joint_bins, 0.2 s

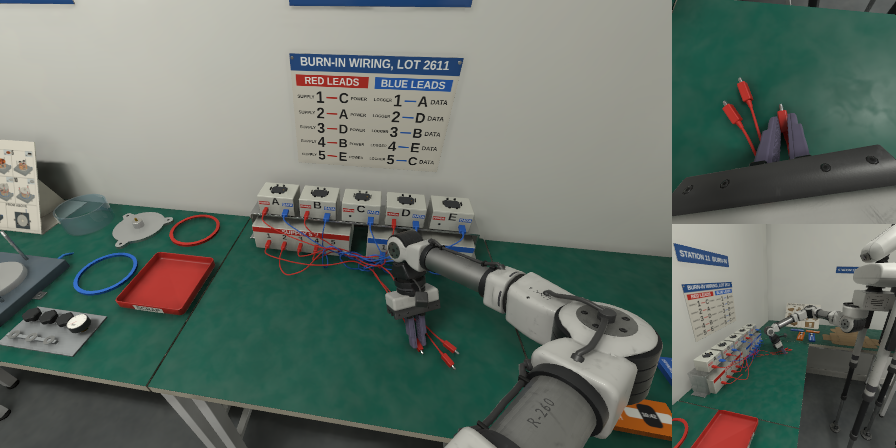R joints 55 90 -109 95 97 -102 -164, 647 -130 16, -50 -21 -84, -40 92 0, 11. Torso joints 654. Base. Head 7 39. Camera 255 11 658, 77 10 -62, 13 -99 0

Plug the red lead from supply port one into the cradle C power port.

128 128 128 128 128 128 128 0 128 128 128 128 128 128
